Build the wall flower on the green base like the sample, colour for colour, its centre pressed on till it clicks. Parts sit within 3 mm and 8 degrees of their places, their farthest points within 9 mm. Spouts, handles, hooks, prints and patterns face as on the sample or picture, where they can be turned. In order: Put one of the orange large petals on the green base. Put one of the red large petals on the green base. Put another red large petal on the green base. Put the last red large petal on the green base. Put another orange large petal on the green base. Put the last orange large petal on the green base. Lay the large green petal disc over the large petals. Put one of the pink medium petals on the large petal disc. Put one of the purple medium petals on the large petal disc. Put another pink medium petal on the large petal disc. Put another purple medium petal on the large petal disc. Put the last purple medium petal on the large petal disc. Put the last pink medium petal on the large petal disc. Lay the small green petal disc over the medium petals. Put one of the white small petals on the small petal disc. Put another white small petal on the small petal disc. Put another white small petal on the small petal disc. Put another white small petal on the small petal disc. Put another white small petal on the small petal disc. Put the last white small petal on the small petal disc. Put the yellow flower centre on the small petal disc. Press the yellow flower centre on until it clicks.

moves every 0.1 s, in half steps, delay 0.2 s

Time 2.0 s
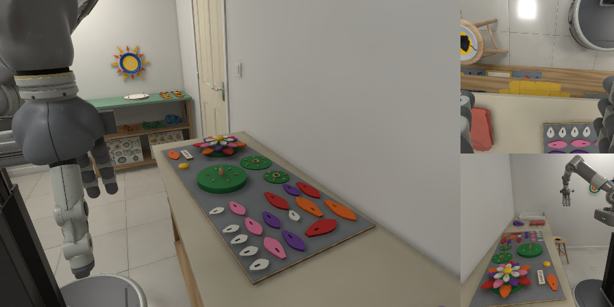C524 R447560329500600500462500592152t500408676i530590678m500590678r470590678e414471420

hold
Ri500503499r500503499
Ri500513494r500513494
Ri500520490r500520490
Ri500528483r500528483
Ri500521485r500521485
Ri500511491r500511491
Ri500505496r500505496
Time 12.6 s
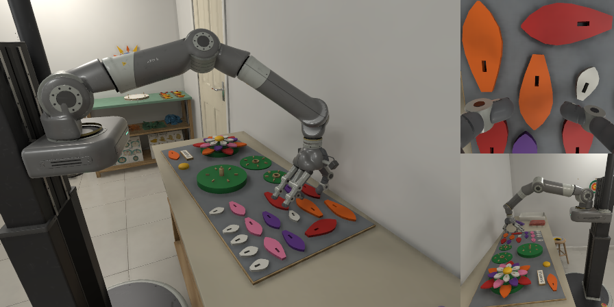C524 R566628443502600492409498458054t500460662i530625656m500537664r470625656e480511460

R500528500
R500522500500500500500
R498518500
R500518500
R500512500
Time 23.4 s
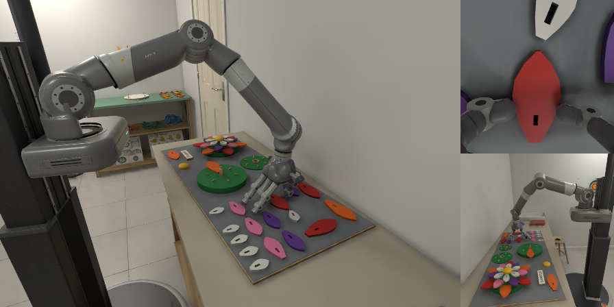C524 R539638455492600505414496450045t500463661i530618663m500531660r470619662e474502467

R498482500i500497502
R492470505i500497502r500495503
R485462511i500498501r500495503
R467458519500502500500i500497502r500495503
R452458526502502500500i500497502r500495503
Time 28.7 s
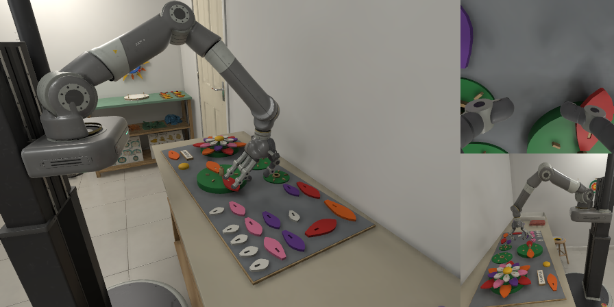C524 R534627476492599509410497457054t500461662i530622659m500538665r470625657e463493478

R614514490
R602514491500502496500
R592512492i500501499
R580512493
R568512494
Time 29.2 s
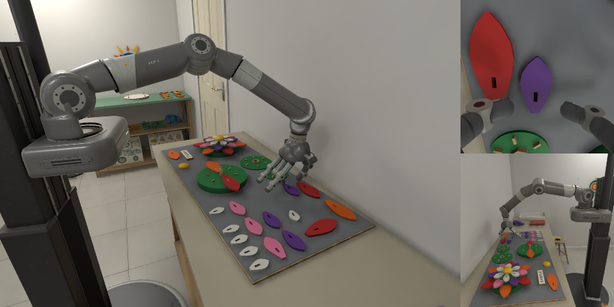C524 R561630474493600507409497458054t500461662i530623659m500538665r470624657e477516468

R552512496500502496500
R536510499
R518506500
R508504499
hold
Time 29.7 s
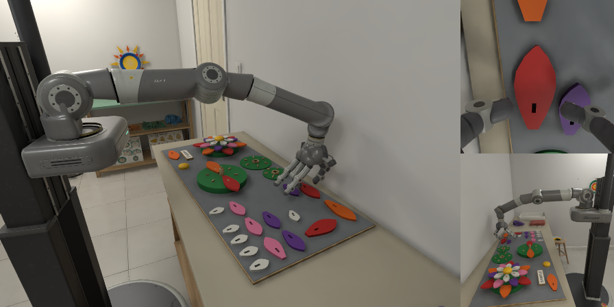C524 R573633473494600507409497459054t500461662i530623659m500538665r470624657e484533457

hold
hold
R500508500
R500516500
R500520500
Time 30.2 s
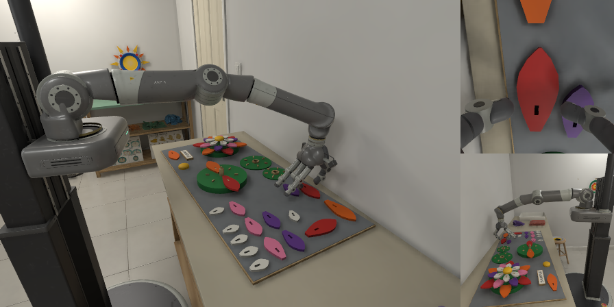C524 R573634473495600507409498459054t500461662i530623659m500538665r470624657e484534457

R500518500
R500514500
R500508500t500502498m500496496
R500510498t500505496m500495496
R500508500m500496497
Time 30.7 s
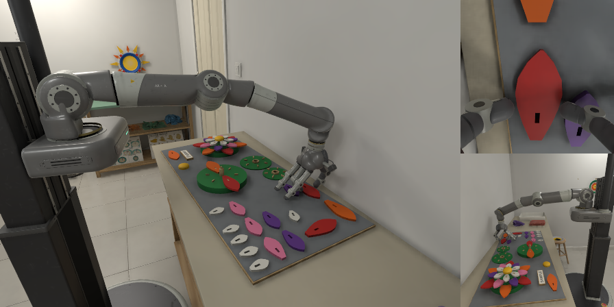C524 R573638473495600507409498459052t500461662i530623659m500536663r470624657e484538456

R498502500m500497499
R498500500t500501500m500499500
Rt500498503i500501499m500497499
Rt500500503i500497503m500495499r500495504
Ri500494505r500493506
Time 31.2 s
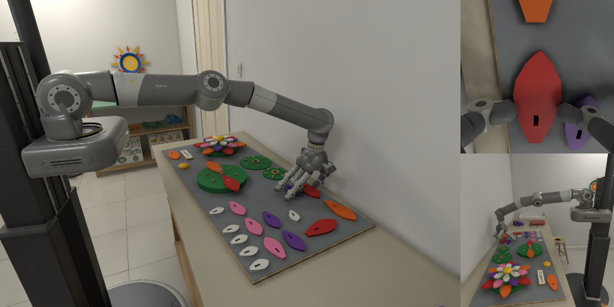C524 R573639473495600507409498459045t500464659i530623659m500532660r470624657e484538456

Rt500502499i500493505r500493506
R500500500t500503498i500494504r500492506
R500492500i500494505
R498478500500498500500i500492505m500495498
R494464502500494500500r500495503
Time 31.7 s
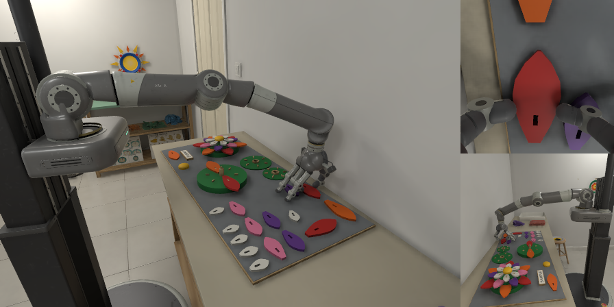C524 R573637473495600507409498459045t500464659i530613666m500532660r470613667e484537456

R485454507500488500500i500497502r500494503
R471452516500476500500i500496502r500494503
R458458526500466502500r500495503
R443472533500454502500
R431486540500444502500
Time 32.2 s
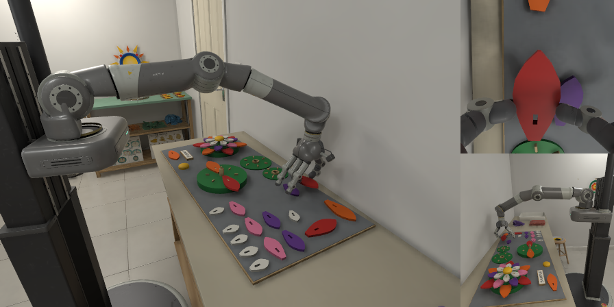C524 R565626477494600507420499440045t500464659i530604671m500531660r470605671e480521464

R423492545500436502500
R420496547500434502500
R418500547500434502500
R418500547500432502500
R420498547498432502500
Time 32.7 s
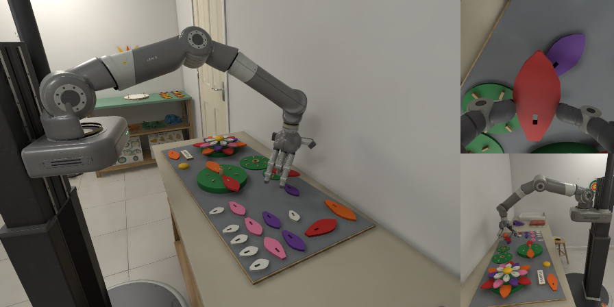C524 R544625490490600502470499405045t500464659i530604672m500531660r470604672e470503475

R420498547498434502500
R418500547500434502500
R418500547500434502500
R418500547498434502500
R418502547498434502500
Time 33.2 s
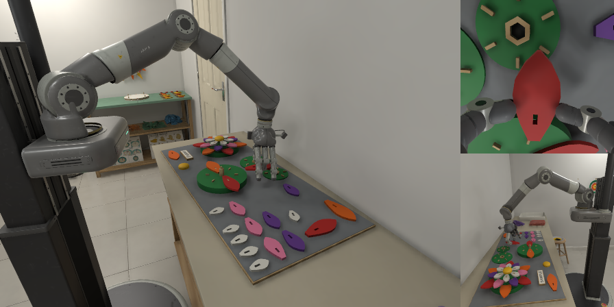C524 R523625501490599496528499404045t500464659i530604672m500531660r470604672e458491482

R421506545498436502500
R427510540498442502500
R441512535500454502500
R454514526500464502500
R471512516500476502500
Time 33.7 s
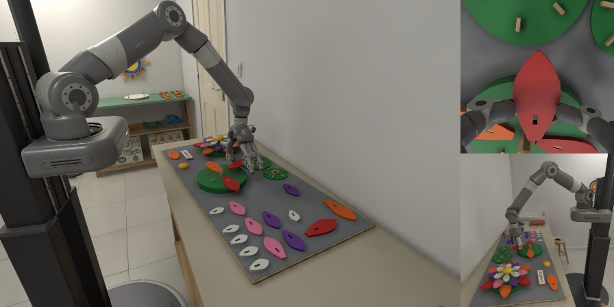C524 R503627513493599490576499435045t500464659i530604672m500531660r470604672e449486488

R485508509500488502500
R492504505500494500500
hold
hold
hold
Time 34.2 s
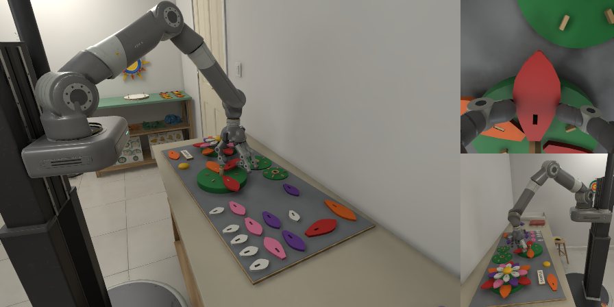C524 R498629516494599489584499446045t500464659i530604672m500531660r470604672e447486489

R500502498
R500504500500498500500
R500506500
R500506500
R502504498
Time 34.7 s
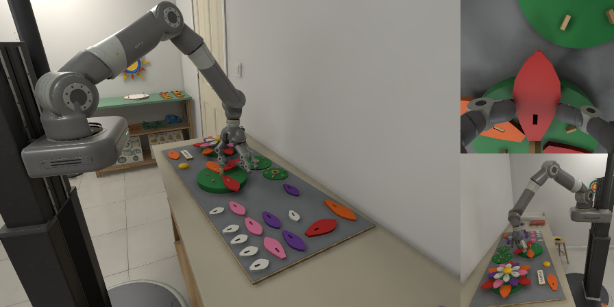C524 R498630516494599489584499446045t500464659i530604672m500531660r470604672e447486489

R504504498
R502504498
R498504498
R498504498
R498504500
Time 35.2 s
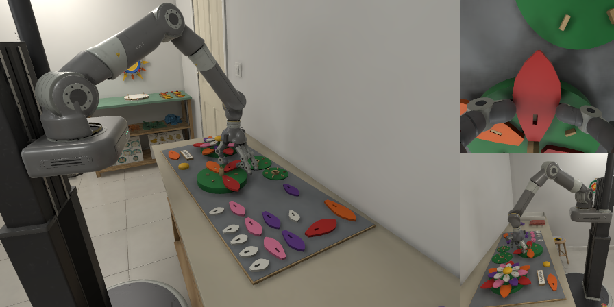C524 R499631515494599489584499446045t500464659i530604672m500531660r470604672e448487489

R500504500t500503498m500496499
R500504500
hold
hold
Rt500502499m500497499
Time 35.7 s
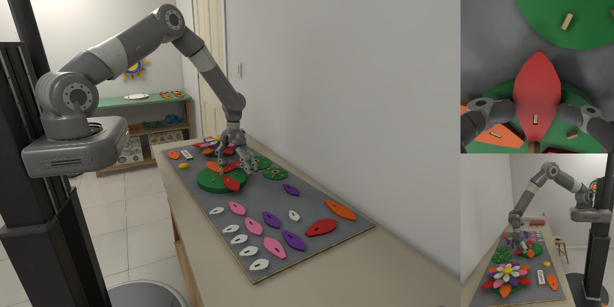C524 R499632515494599489584499446045t500464659i530604672m500532660r470604672e448488490

Rt500501500m500499500
R500498500t500499501m500501500
Rt500498504m500502500
Rt500498503m500503500
Rt500499500i500510494m500504502r500510494
Ri500514491r500515490
Ri500516489r500516489
Ri500511491r500511491
R500494500i500507494r500506494
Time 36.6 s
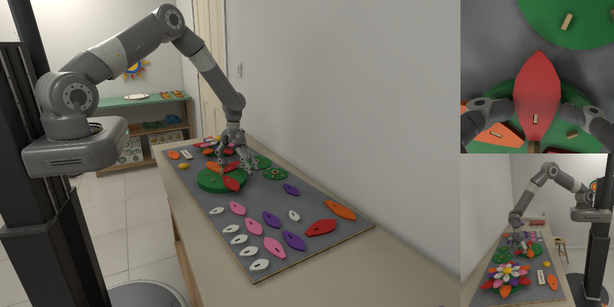C524 R499632515494599489584499446051t500462660i530617663m500536662r470617663e448488490

R500488498t500499501m500502502r500503497
R505486492500494500500r500503497
R511486485500488500500i500502499m500501502r500503497
R520482470502478500500r500503497
R530476455502466500500r500503497
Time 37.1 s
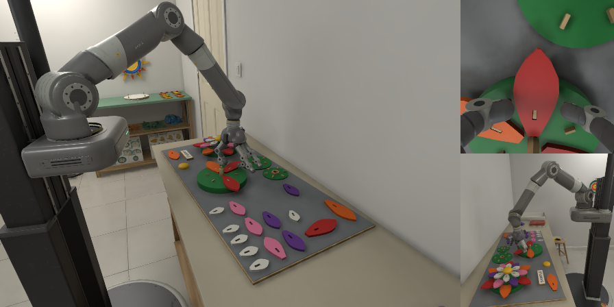C524 R499630514495599489586499449053t500461661i530624658m500538664r470619662e448485488

R543472436504454498500t500500501r500503497
R550476426506444498500t500499501r500503497
R555482417504438500500
R559488413504434502500r500505496
R561494411506434501500r500506495
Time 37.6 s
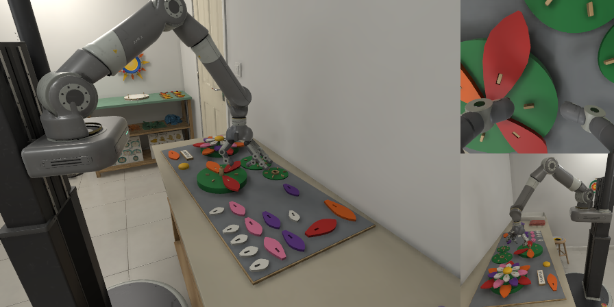C524 R510623498501600492599498488054t500461662i530625657m500538665r470616665e456477473

R561498409506434501500r500505496
R559500411504432502500r500505496
R561500413504432502500r500505496
R561500413504434504500r500505496
R561500411504434504500
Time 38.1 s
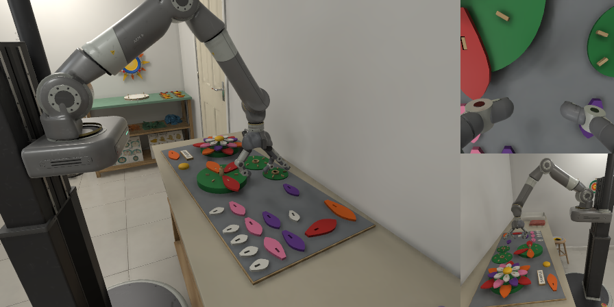C524 R528622472503600498582499557054t500460663i530625657m500538665r470622660e469477448

R561500411504434504500
R561500411504432504500
R563500410502432504500r500502498
R561502413502434504500
R561506415501434506500
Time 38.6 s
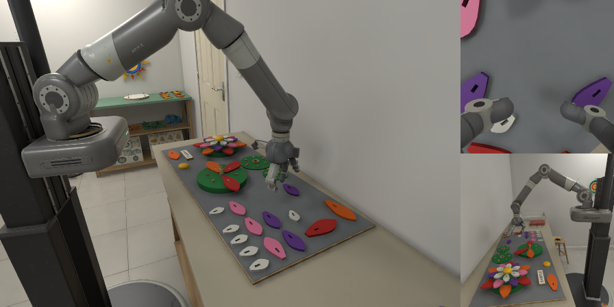C524 R545622447499600502531498595054t500460663i530625657m500538665r470623659e478485422

R561512413501434506500r500503497
R559524417500436504500
R554532423498440502500
R545536438498450502500
R536534453498460502500
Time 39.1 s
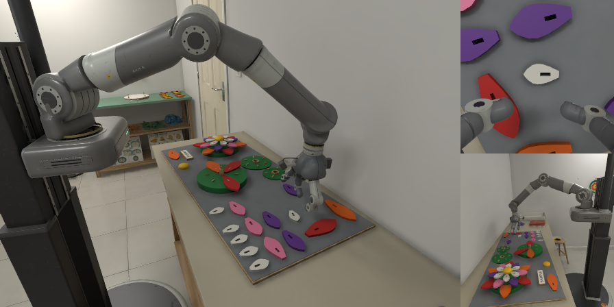C524 R560626425493600501476498597054t500460663i530625657m500538665r470623659e485504409

R523528468498472500500
R512518481498484500500
R505508492
hold
R500500500500500498500
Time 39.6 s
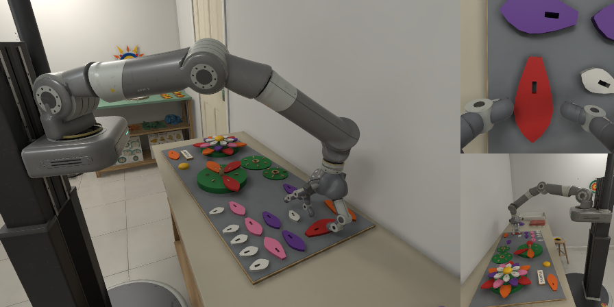C524 R567633415491600497449498586054t500460663i530625657m500538665r470623659e488517408

R500498500
hold
hold
hold
R500508502
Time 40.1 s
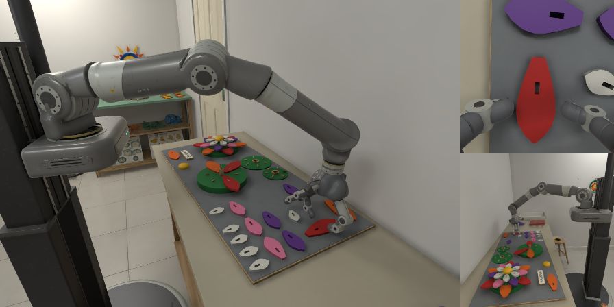C524 R567633415492600497449498586054t500460663i530625657m500538665r470623659e487516408

R502516502
R502520502
R502518500
R500514500
R500510500t500503497m500496495r500502498
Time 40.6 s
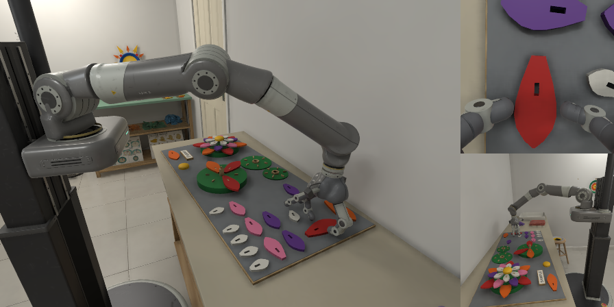C524 R568638416491600497449498586054t500460663i530625657m500538665r470623659e488520409

Rt500505495m500495495
R500504500
Rm500497499
hold
Rt500501500m500499500
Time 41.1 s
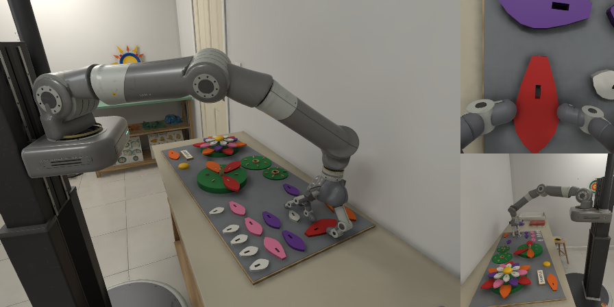C524 R568639416492600497449498586045t500465657i530625657m500533660r470622660e488521409

Rt500499503i500499501m500498500
Rt500500502i500495504m500496498r500499501
Ri500493506r500496503
R500498500t500502499i500493506m500496499r500495504
R500490500i500492506r500495504
R498478500i500492506r500493505
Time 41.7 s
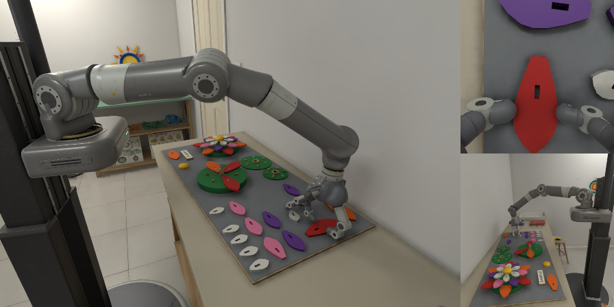C524 R568638416492600497449498586045t500463659i530619662m500531660r470618663e488521409

R493460507500496500500
R483446513500488500500i500494504
R468438527500476502500r500496502
R453434538500466502500
R436438554498454500500t500503498i500497501r500496502
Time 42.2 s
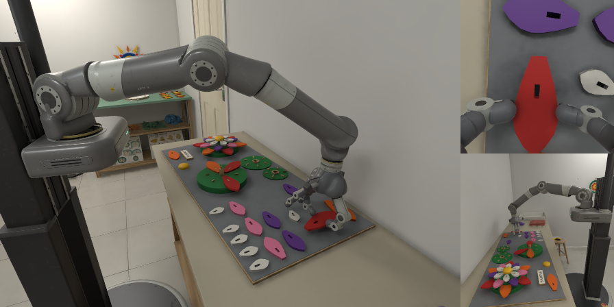C524 R565629418492600497444498583045t500464659i530610669m500532660r470611668e486507408

R421444567498444502500i500497501r500495503
R412460574500438502500i500497502e464420507
R410476576500434502500e467434509
R406488576498432502500e469446519
R406494578498432502500
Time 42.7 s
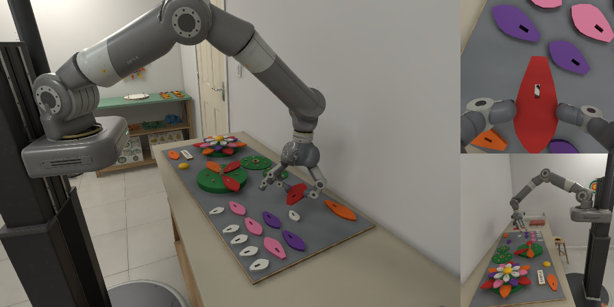C524 R545615434495600492411499545045t500464658i530605671m500532660r470604672e476483410

R406500578498434502500
R408500576500434502500
R408500576500432502500
R408500576498432502500
R406500576498434502500
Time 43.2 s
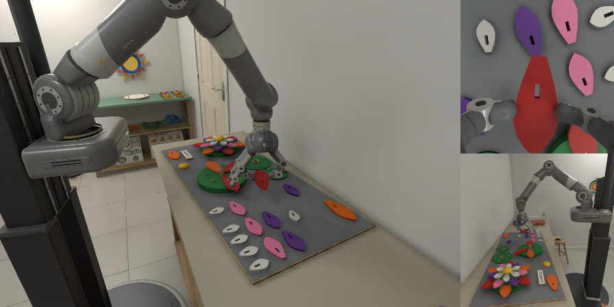C524 R519614456501599490402499481045t500464658i530604672m500532660r470603672e469472418

R406500576500436502500
R408498574500434500500
R408500574500434500500
R408502576500434500500
R410506574500434502500
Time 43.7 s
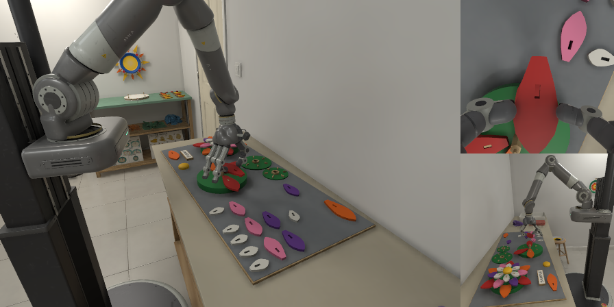C524 R494614477508599491434498425045t500464658i530604672m500532660r470603672e463465430

R417516567500440502500
R429526558500450500500
R446536545502462500500
R460542531502472500500
R477540518500484500500e517530533
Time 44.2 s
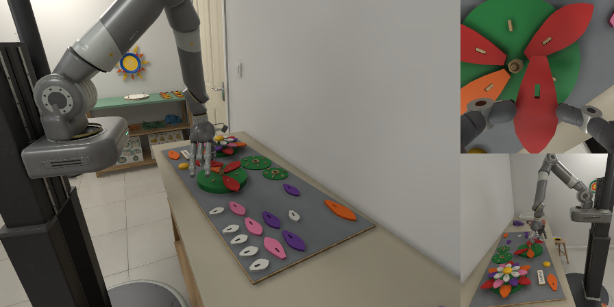C524 R470619496512599496487498401045t500464658i530604672m500532660r470603672e462467445

R491538507500494500500
R496530502
R500520500
R500508500
hold
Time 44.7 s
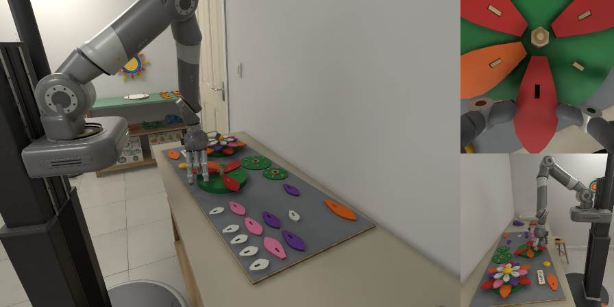C524 R467629499512599497495498400045t500464658i530604672m500532660r470603672e465474452

R500498498500498500500
hold
R500500500
hold
R498502498
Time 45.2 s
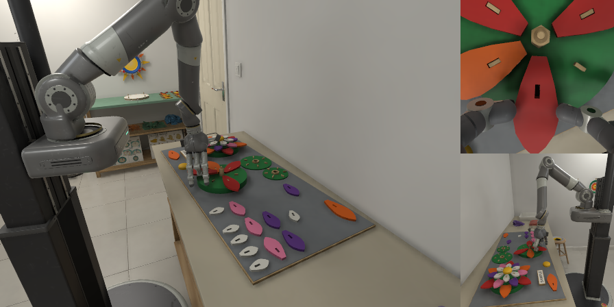C524 R467629499512599498496498400045t500464658i530604672m500532660r470603672e465474452

R498504496
R498506498
R500508500
R500506502
R500504502
R502502500
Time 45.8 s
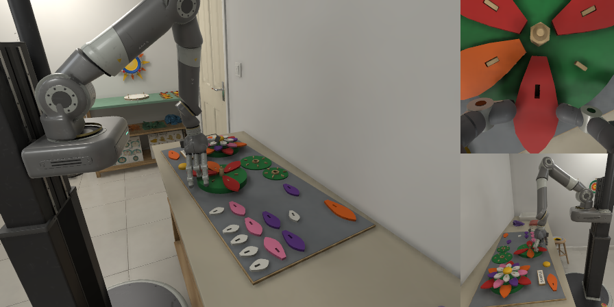C524 R467631499512599498496498400045t500464658i530604672m500532660r470603672e466475453

R502502498
R502504500
R500504500
R500504500
hold
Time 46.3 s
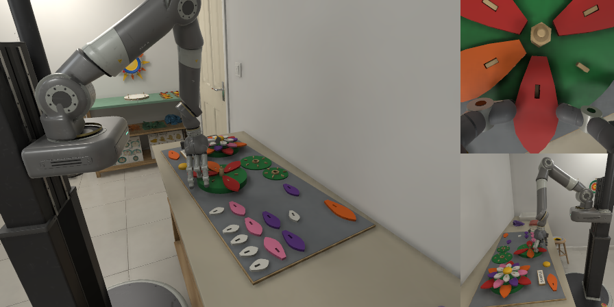C524 R467631499512599498496498400045t500464658i530604672m500532660r470603672e466476453

R500502500
R500500500
hold
hold
Rt500501500m500498500
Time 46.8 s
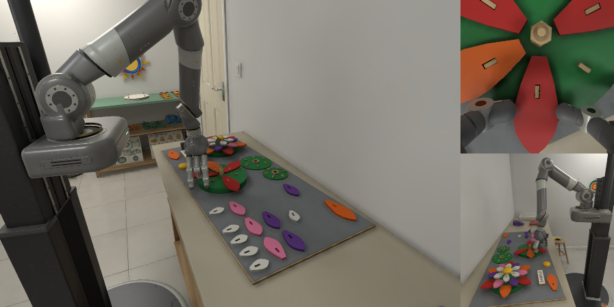C524 R467632499512599498495498400045t500464658i530604672m500532660r470603672e466477453

Rt500501500m500499500
R500498500t500499502m500502500
Rt500497504
Rt500499502i500503498m500504502r500503498
Rt500499500i500511493r500512493
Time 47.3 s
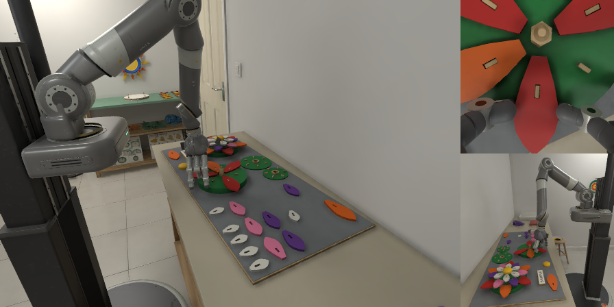C524 R467632499512599498496498400047t500463660i530604672m500533661r470603672e466476453

Ri500514490r500515490
Ri500513490r500514490
R500496500i500510492r500506495
R500490500i500507494r500508493
R498484500t500496506m500508512
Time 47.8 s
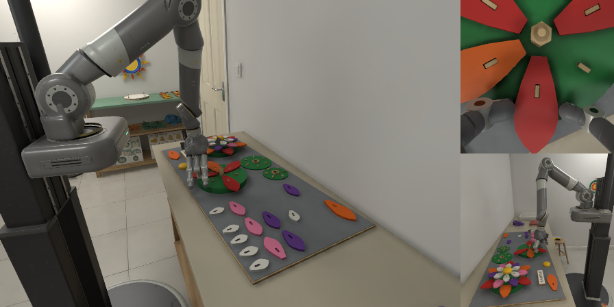C524 R467631499512599498496498400050t500462660i530622660m500536662r470620661e466476453

R498482502t500491514i500502498m500505512
R493478511498502500500m500506511
R482470526498508500500m500503505
R468472547496514502500
R455484564494522504500
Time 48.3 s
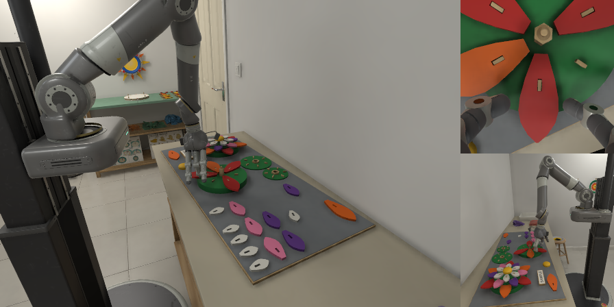C524 R464625503512599496491497400069t500452674i530624657m500545677r470624657e463472453

R447496581494526504500
R438500594495530506500e496540567
R430500600493534507500t500500499e494548571
R428500604493534509500
R428500604495534508500
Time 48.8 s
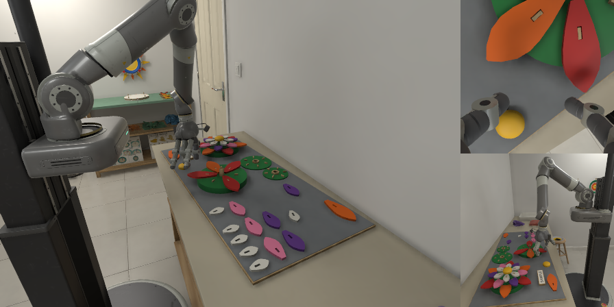C524 R449623524505599488467490406070t500453674i530624657m500545677r470625657e461480469

R430500602497534508500
R430500602497534508500
R430500602497534508500
R430500600499532508500
R436500594499530508500
